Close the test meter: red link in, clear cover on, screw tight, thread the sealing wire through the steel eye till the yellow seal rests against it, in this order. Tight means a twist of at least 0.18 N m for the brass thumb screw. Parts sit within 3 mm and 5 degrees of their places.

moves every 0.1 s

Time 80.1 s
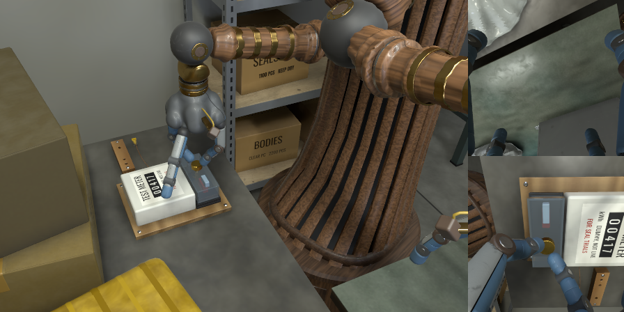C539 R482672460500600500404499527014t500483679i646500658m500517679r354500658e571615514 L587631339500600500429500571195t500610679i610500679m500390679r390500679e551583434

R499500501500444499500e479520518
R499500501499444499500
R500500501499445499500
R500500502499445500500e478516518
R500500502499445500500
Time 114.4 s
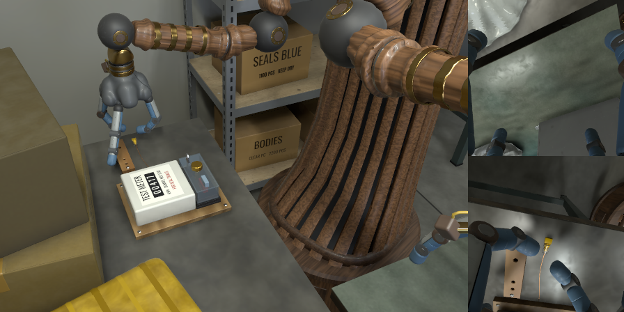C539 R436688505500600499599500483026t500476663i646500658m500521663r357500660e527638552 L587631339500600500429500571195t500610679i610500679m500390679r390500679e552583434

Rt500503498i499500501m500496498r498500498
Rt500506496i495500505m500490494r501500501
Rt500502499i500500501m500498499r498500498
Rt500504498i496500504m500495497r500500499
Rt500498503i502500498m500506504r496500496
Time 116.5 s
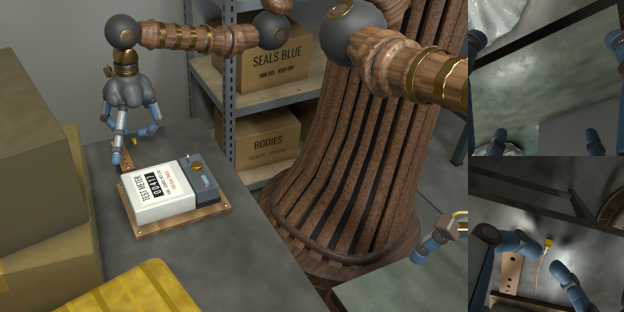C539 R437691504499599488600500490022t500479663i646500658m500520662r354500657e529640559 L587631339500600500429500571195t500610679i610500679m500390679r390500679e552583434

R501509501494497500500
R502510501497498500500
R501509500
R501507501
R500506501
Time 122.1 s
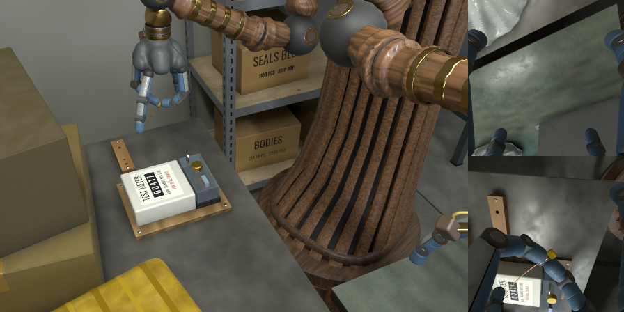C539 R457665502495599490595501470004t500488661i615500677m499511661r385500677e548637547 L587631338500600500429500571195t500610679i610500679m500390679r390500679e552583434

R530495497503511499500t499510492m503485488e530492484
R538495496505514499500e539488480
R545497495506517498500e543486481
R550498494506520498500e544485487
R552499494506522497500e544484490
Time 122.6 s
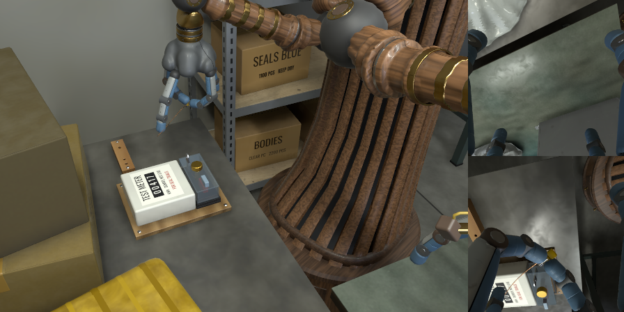C539 R479663500496600498583502444004t500488661i615500677m499511661r385500677e570631540 L587631338500600500429500571195t500610679i610500679m500390679r390500679e552583434

R552500494506522496500e542482489
R551503492506521496500e540480489
R549507490506520496500e539477488
R542512488505517496500e538469480
R532514487503513496500e535464472
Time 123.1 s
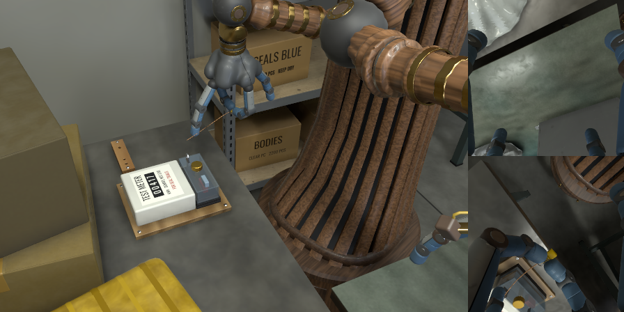C539 R505666495503600508556505417004t500488661i615500677m499511661r385500677e594618535 L587631339500600500429500571195t500610679i610500679m500390679r390500679e551583434

R521512490502509498500e524470476
R512508494501505499500e513481485
R505503498e504491492
hold
hold
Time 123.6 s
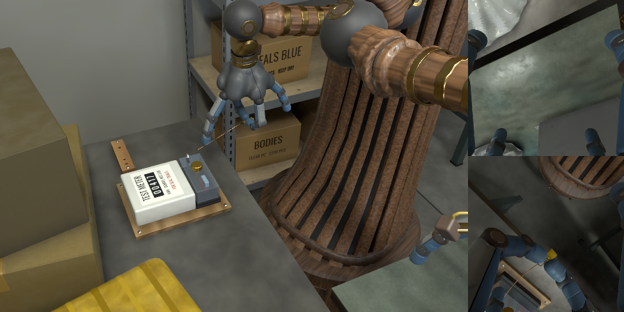C539 R512670492507599509549505413004t500488661i615500677m499511661r385500677e602609528 L587631339500600500429500571195t500610679i610500679m500390679r390500679e551583434

hold
R500500500501500501500e500496495
R500501499503501501500e502492490
R501501498504501502500e502490489
R500500497504501502500t499510492m504486489e503490489
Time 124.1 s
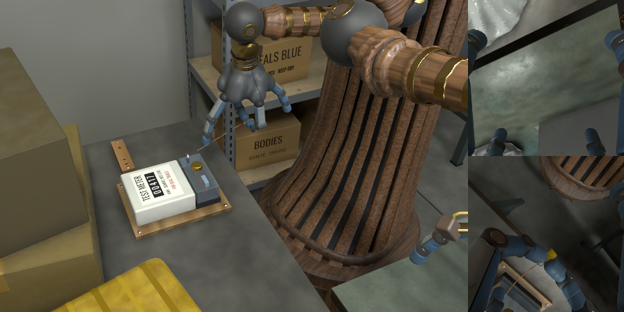C539 R512671491505599513548509413004t500488661i615500677m499511661r385500677e603606525 L587631338500600500429500571195t500610679i610500679m500390679r390500679e551583434

R500500498504502503500e502490489
R500500498504502503500e502490489
R500501498505501502500e501490489
R500501497505501502500e500489489
R500501497505501502500e500489489
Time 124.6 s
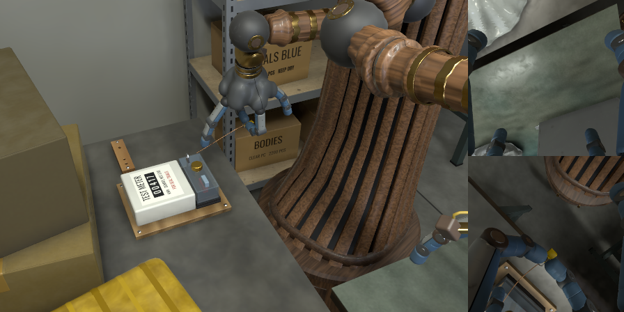C539 R511671489501598522545519412003t500488661i615500677m500511661r385500677e604600520 L587631338500600500429500571195t500610679i610500679m500390679r390500679e551583434

R500501498504501502500t499507495i499500501m502490493r500500501e500490489
R500501498504502503500t499503497m502495497r501500501e500490489
R500500498505502503500r501500501e499490489
R500500497505501502500
R499501498504501502500t499505497i501500499m501494496
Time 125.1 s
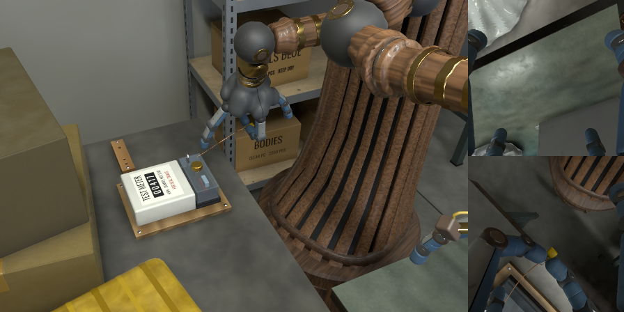C539 R511672488498595530541528413004t500488661i614500678m501511661r386500678e605595515 L587631338500600500429500571195t500610679i610500679m500390679r390500679e551583434

R497502498
R495501498
R496501499500500500500
Rr499500499
hold
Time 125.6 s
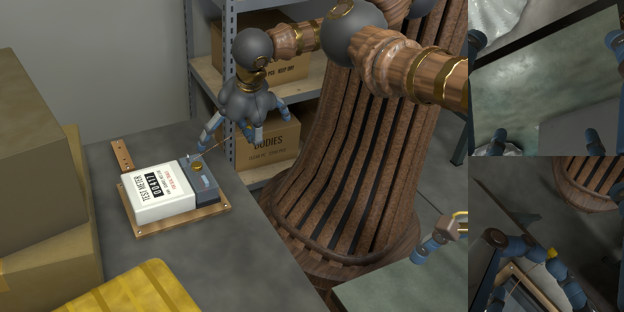C539 R510673486497595532540531414004t500488661i615500677m501512662r386500678e603596514 L587631339500600500429500571195t500610679i610500679m500390679r390500679e551583434

hold
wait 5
Rm500494495
hold
hold
R500500502499500500500
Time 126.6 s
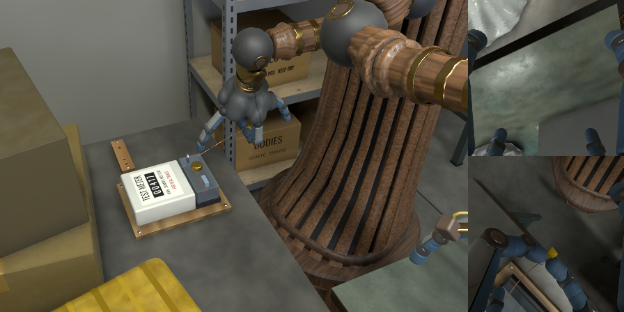C539 R510673486497595532540531414004t500488661i615500677m501512662r385500677e603596514 L587631338500600500429500571195t500610679i610500679m500390679r390500679e551583434

R499500503498500500500
R499500503497500501500
R499501503497499501500
R499501503497499500500
R500501503497500500500
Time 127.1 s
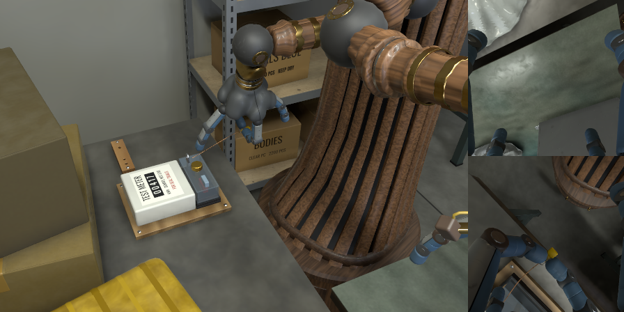C539 R509673487496596528541527413004t500488661i615500677m501512662r385500677e604597515 L587631339500600500429500571195t500610679i610500679m500390679r390500679e551583434

R500501504497500501500t500504497m499493495
R499501504497500501500
R499501503497500500500
R499501503497499500500
R499501503497499501500
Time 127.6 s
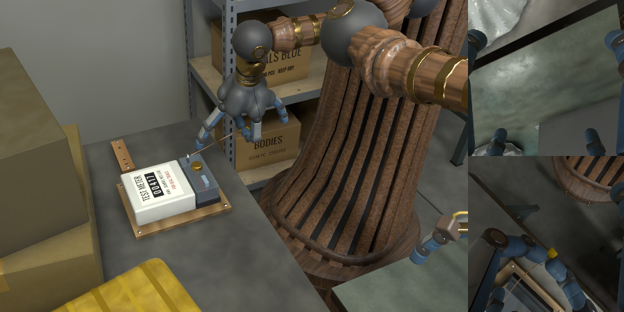C539 R509674488496597522541522412004t500488661i615500677m501512662r385500677e606598517 L587631339500600500429500571195t500610679i610500679m500390679r390500679e551583434

R499501504497500501500
R499501503497500500500
R499501502498500500500
R500500502
R500500502499500500500
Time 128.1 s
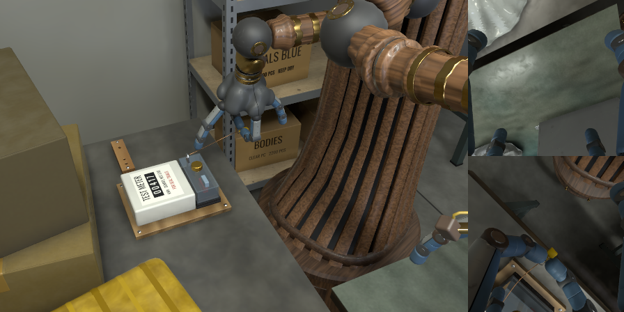C539 R508675489495598519541519411004t500488661i615500677m501512662r385500677e607598519 L587631339500600500429500571195t500610679i610500679m500390679r390500679e551583434

hold
R500499501
hold
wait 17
Rm498493495
hold
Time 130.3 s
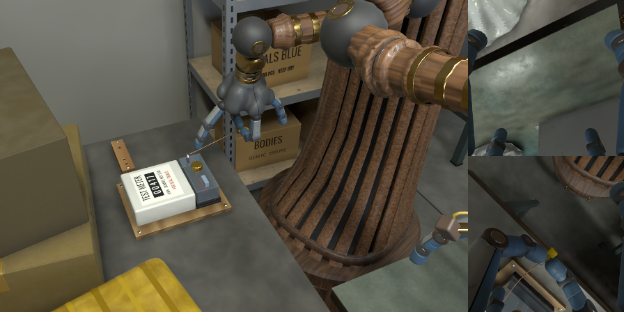C539 R508675489495598518541519411004t500488661i615500677m500512662r385500677e607598519 L587631338500600500429500571195t500610679i610500679m500390679r390500679e551583434

hold
hold
hold
hold
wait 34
Rm500493495
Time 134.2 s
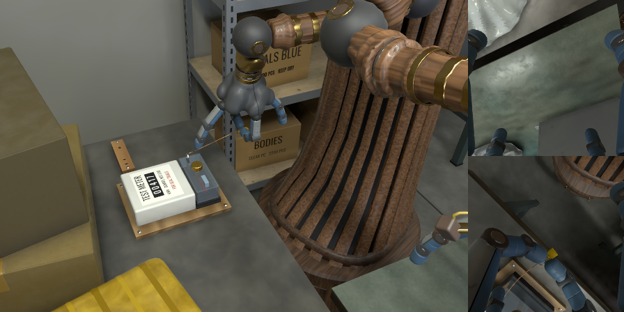C539 R508675489495598518541519411004t500488661i615500677m500512661r385500677e607598519 L587631338500600500429500571195t500610679i610500679m500390679r390500679e551583434

hold
hold
hold
hold
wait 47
R501501500
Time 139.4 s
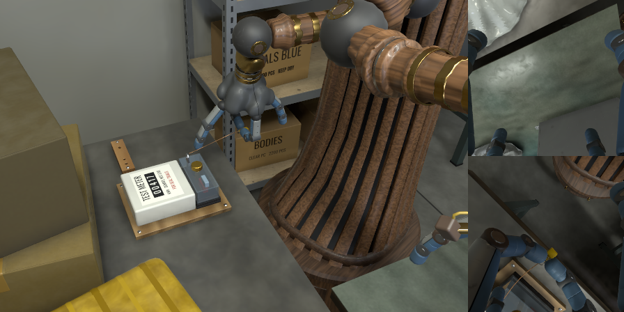C539 R508675489495598518541519411004t500488661i615500677m500512661r385500677e607598519 L587631339500600500429500571195t500610679i610500679m500390679r390500679e551583434

R501503499
R501503499
R501502499
R501501499
hold
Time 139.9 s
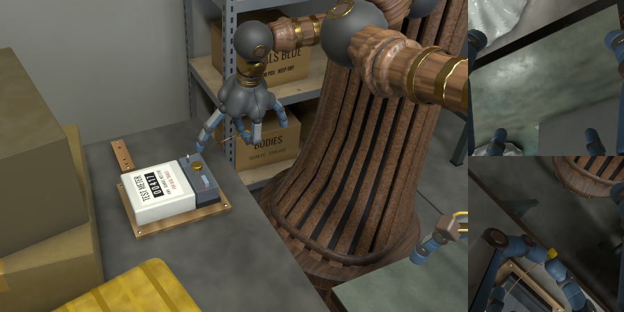C539 R509676487495598518541519411004t500488661i615500677m500512661r385500677e606598519 L587631338500600500429500571195t500610679i610500679m500390679r390500679e551583434

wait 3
R499500501
R497500500
R495499500
R495499500
R496499499
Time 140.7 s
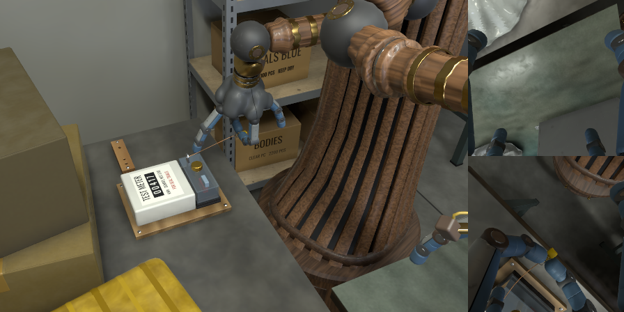C539 R507676487495598518541519411004t500488661i615500677m500512661r385500677e605599518 L587631338500600500429500571195t500610679i610500679m500390679r390500679e551583434

R497499499
hold
hold
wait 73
R499499501
R498499501501500500500e497498495
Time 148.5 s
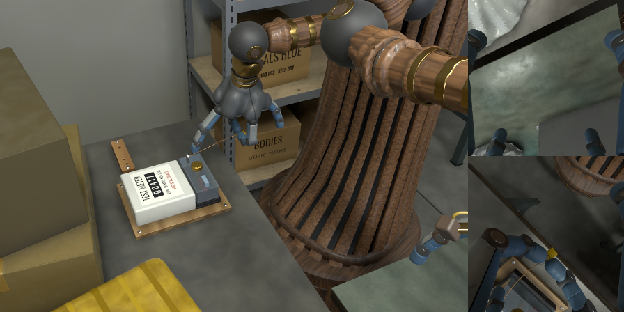C539 R506676486495598518541519411004t500488661i615500677m500512661r385500677e604599517 L587631339500600500429500571195t500610679i610500679m500390679r390500679e551583434

R498498501502500500500e496497493
R498497499503500500500
R497497499503500500500
R497497499503500500500
R497497500504500500500
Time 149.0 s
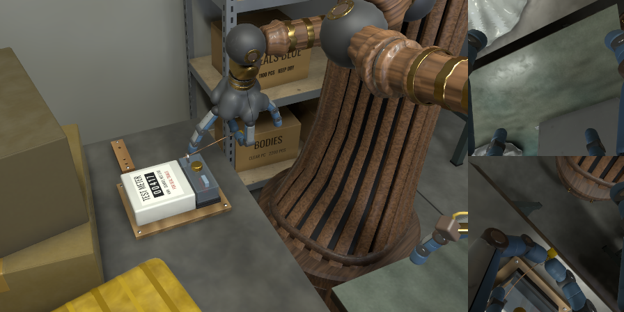C539 R504675486495597523541523412004t500488661i615500677m500512661r385500677e602598515 L587631338500600500429500571195t500610679i610500679m500390679r390500679e551583434

R497497500504500500500
R497497500503500500500
R497499500501500501500
R496500501499500501500
R496501502498500501500
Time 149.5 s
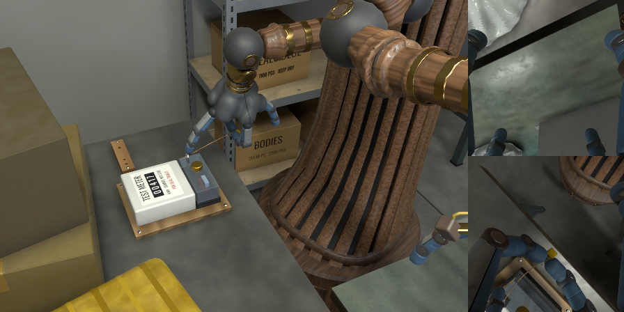C539 R503674485494596527541527413004t500488661i615500677m500512661r385500677e600598513 L587631338500600500429500571195t500610679i610500679m500390679r390500679e551583434

R496502502497500501500
R496502502496500501500
R496502502496500502500
R496502501496500502500
R496502501496500501500
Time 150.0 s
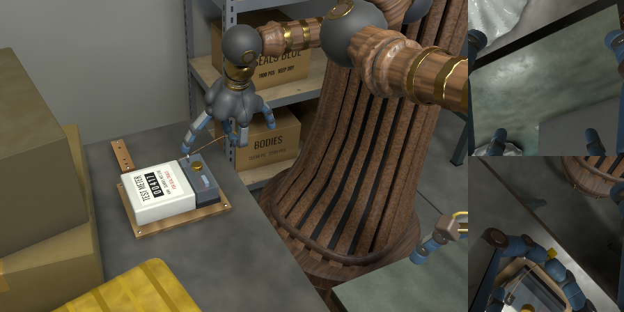C539 R500676485491597521540523411004t500488661i615500677m500512661r385500677e601600515 L587631339500600500429500571195t500610679i610500679m500390679r390500679e551583434

R496502499496500502500
R495503497495500503500
R494504495493500503500
R493504494493499503500
R492504492493499503500
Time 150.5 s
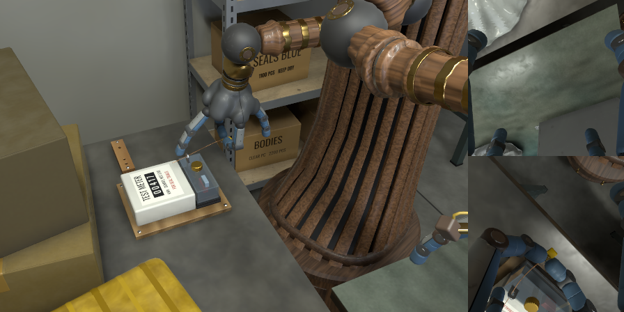C539 R497678482487599511540515410004t500488661i615500677m500512661r385500677e601601517 L587631339500600500429500571195t500610679i610500679m500390679r390500679e551583434

R492505490493499502500
R490504491493498501500
R487503492493498500500e490502493
R485501493493498498500t500505497m499492495
R485500493493498497500
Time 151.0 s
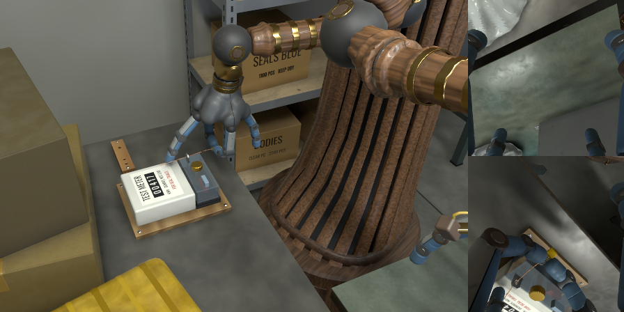C539 R491680476487599498542504410004t500488662i616500677m500511661r385500677e597603516 L587631339500600500429500571195t500610679i610500679m500390679r390500679e551583434

R485499494493498497500
R486498494493498497500m499492494
R488498495494498496500
R489498497494497495500
R490498498494497496500
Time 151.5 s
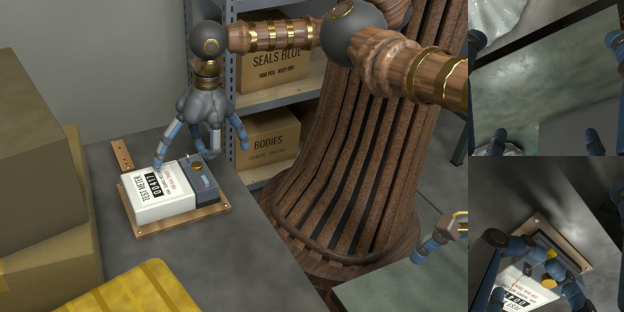C539 R484680472495599487546491412004t500488662i616500677m500511662r385500677e588604510 L587631339500600500429500571195t500610679i610500679m500390679r390500679e551583434

R492498498495498497500
R495499499495500498500
R496499500495501498500
R496499500496501498500
R496499499496501498500
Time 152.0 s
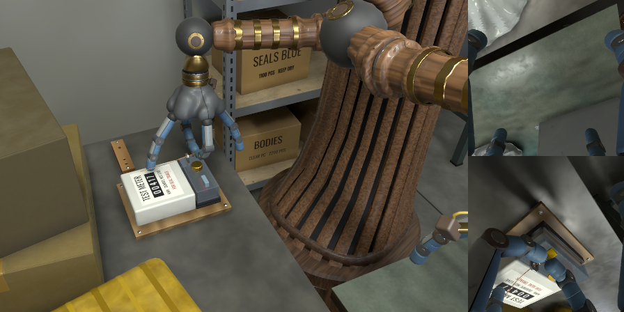C539 R481679470499598478546481413004t500488662i616500677m500511662r385500677e583605508 L587631339500600500429500571195t500610679i610500679m500390679r390500679e551583434

R496500499496501498500e491496493
R496500500496501498500
R497500500496501498500
R497500500496500498500
R497499500496500498500
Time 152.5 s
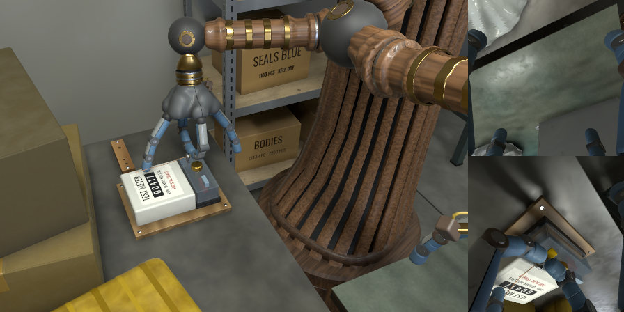C539 R479679469503596471544473414004t500488662i616500677m500511662r385500677e580604506 L587631338500600500429500571195t500610679i610500679m500390679r390500679e551583434

R497499500497501499500
R498499500498501500500
R499499500499500500500t500507495m499490493
Rt500508494m500487491
Rt500509493m500486489
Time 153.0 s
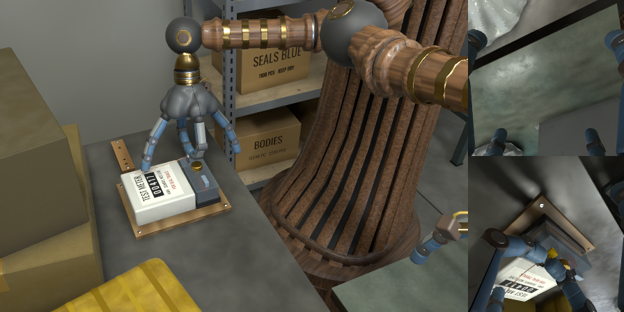C539 R479679469504595469543470415004t500488662i616500677m500511662r385500677e579604505 L587631339500600500429500571195t500610679i610500679m500390679r390500679e551583434

Rt500510492m500484487
hold
Rt500512491m499482486
hold
Rm499482485
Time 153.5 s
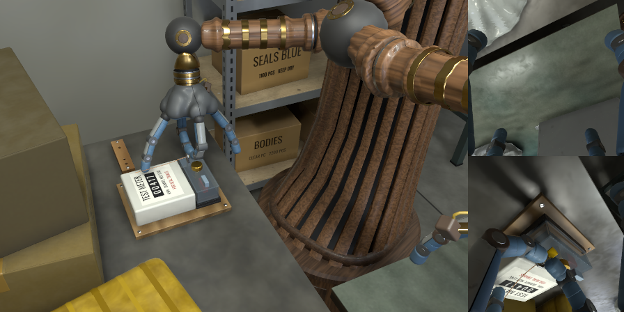C539 R478679469504595469543470415003t500489662i616500677m501511662r385500677e579604505 L587631339500600500429500571195t500610679i610500679m500390679r390500679e551583434

hold
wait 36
Rt500508493m499486489
Rt500503498m500495497
Rt500499500m500501500
hold
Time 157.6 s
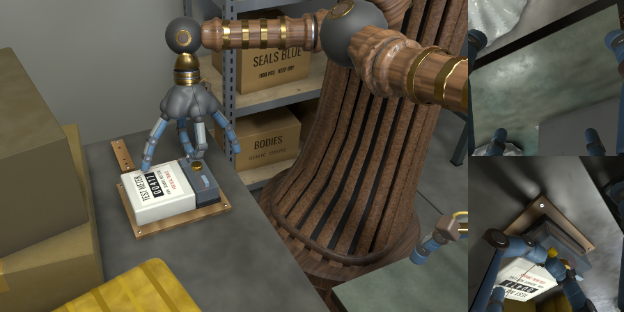C539 R478679469504595469543470415004t500488663i616500677m501512663r385500677e579604505 L587631339500600500429500571195t500610679i610500679m500390679r390500679e551583434

Rt500498500m500502500
Rt500497500m500502500
Rt500495500i507500497m500505500r493500497
Ri516500491m499505500r481500490
Ri517500491r480500489
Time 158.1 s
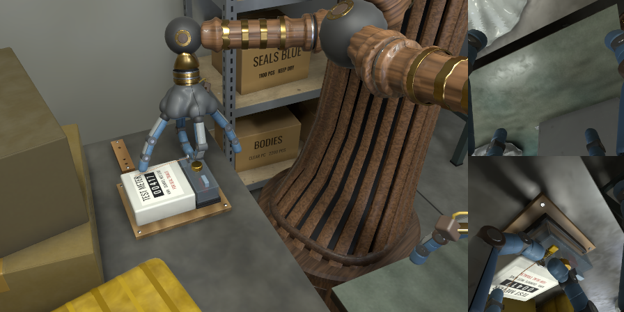C539 R478679469504595469543470415014t500483663i622500674m501516663r377500674e579604505 L587631338500600500429500571195t500610679i610500679m500390679r390500679e551583434

Rt500499500i516500490r481500488
Ri513500491r487500490
R500497502i512500491r491500493
R500493502r496500496
R500487501i505500496r495500496
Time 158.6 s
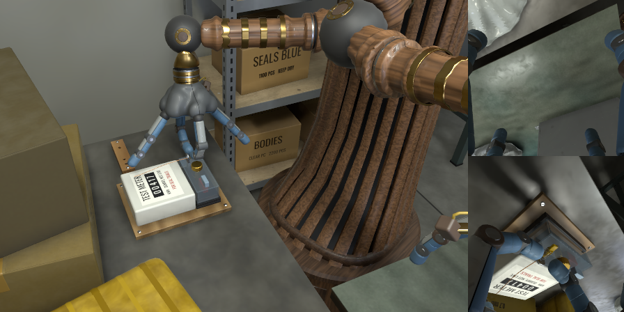C539 R478678469504595469543470415017t500482663i644500659m500518663r358500661e579603505 L587631338500600500429500571195t500610679i610500679m500390679r390500679e551583434

R500483501r495500496
R501479501502500500500e499492492
R502476501504500500500r499500499e500490491
R503474502507500501500r499500499e501491493
R504472502510500501500
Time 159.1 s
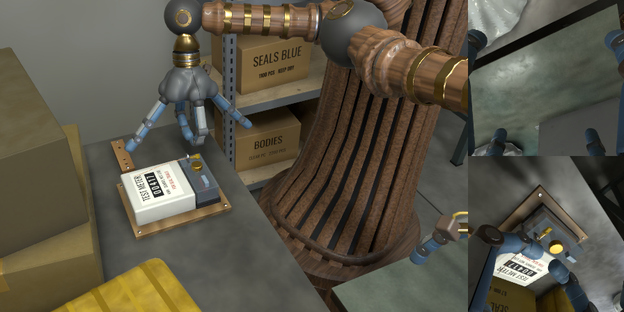C539 R479666469503597474543476413017t500482663i646500658m500518663r356500659e580600502 L587631338500600500429500571195t500610679i610500679m500390679r390500679e551583434

R505470501512500501500
R505468502513500501500r498500498
R504470502512500502500e499490491
R503475502510500501500e499489491
R503482501508500501500e498489491
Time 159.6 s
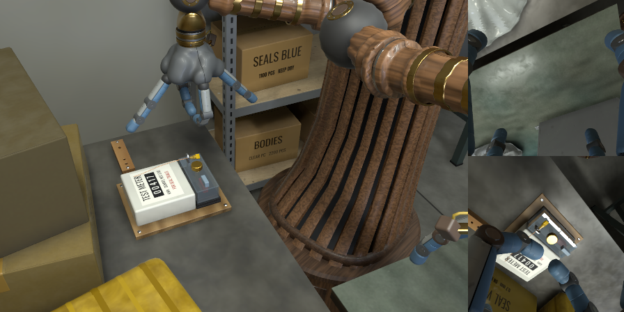C539 R481651470500600495544496410017t500482663i646500658m500518663r356500660e581595499 L587631338500600500429500571195t500610679i610500679m500390679r390500679e551583434

R502489501505500500500r497500497e499488491
R501496501502500500500e499492494
hold
hold
R500499502
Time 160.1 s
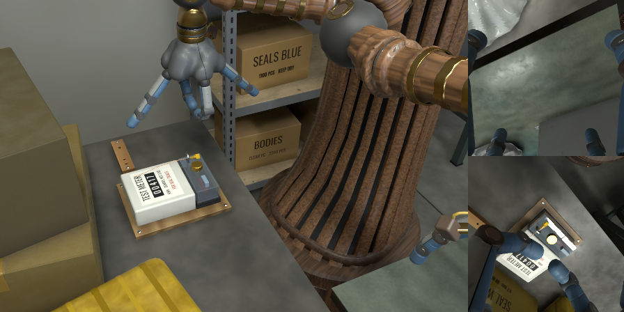C539 R482648470500600500543500410017t500482663i646500658m500518663r356500660e582592497 L587631339500600500429500571195t500610679i610500679m500390679r390500679e551583434

hold
hold
hold
hold
hold
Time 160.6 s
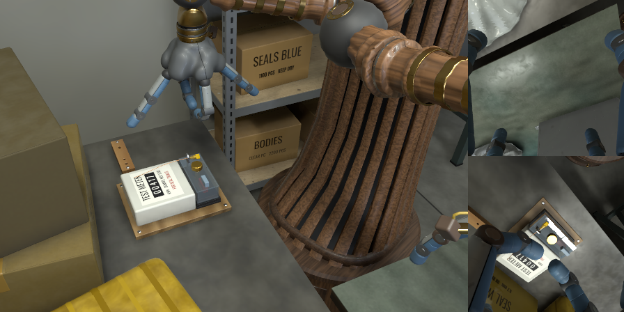C539 R482648470500600500543500410017t500482663i646500658m500518663r356500660e582592497 L587631338500600500429500571195t500610679i610500679m500390679r390500679e551583434

hold
hold
hold
hold
hold
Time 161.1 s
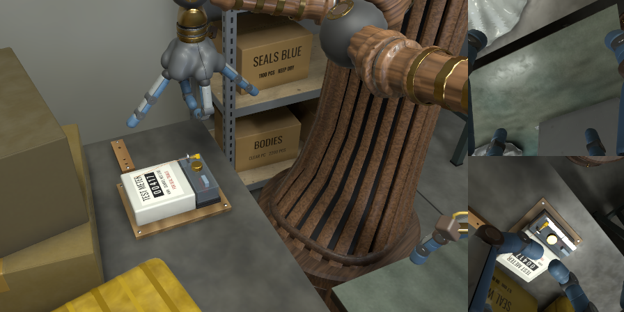C539 R482648470500600500543500410017t500482663i646500658m500518663r356500660e582592497 L587631338500600500429500571195t500610679i610500679m500390679r390500679e551583434

done
